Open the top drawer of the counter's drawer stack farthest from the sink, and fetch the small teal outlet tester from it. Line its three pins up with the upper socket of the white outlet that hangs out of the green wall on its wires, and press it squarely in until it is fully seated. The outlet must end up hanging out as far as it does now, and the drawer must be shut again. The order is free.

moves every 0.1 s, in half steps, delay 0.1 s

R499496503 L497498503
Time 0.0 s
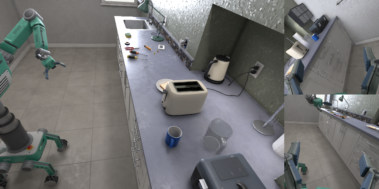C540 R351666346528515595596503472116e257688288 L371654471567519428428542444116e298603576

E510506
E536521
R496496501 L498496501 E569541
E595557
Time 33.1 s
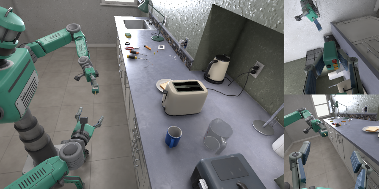C540 R453641375505509599591540492087e391631262 L445647432547521414489598518027e382615553

B520533500
B523537500
B525541500
B528544500
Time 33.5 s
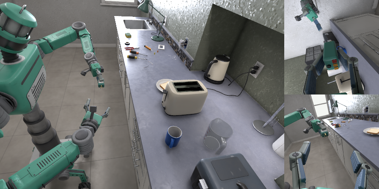C540 R459641390505509599591540492087e397631277 L451647448547521414489598518027e387615568

B530548500
B532551500
B533554500
B535557500
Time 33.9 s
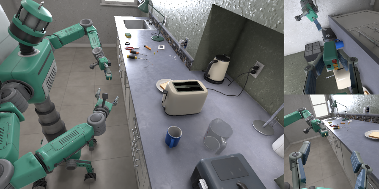C540 R468641412505509599591540492087e405631299 L459647469547521414489598518027e396615590

B536559500
B538561499
B539562499
B540564500
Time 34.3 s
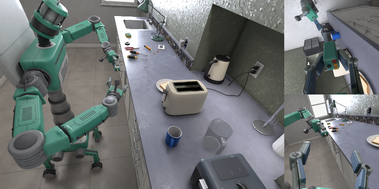C540 R478641439505509599591540492087e415631326 L469647497547521414489598518027e406615617

B540565500
B540565500
B539564500
B539564500
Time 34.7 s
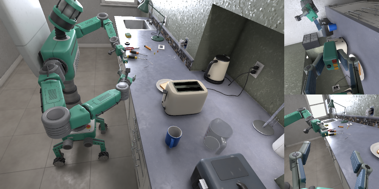C540 R489641470505509599591540492087e427631356 L481647527547521414489598518027e418615647

B539563500
B539562500
B538561500
B537559500
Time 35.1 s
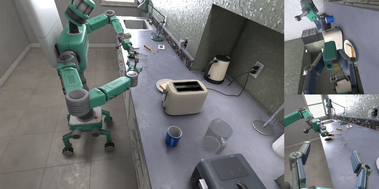C540 R500641499505509599591540492087e438631385 L492647556547521414489598518027e430615676

B535557500
B533554500
B532551500
B530548500
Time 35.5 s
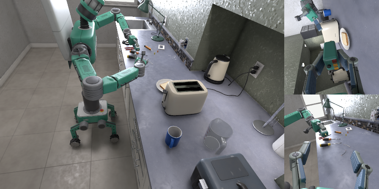C540 R511641526505509599591540492087e448631412 L503647583547521414489598518027e440615703

B528545500
B525541500
B523537500
B520533500
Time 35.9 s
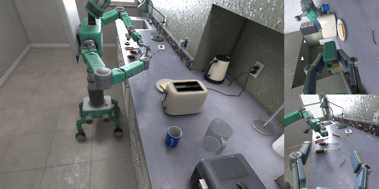C540 R519641548505509599591540491087e456631433 L511647605547521414489598518027e448615724

B517528500
B515524500
B512519500
B509514499
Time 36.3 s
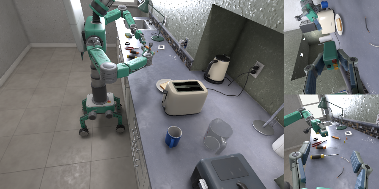C540 R524641562505509599591540491088e461631447 L516647619547521414489598518027e453615738

B506509500
B503505500
hold
hold
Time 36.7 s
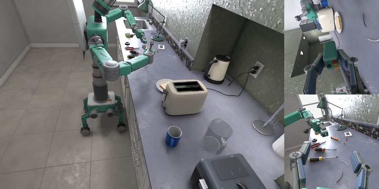C540 R526641566505509599591540491088e463631452 L518647624547521414489598518027e456615743

hold
hold
hold
hold
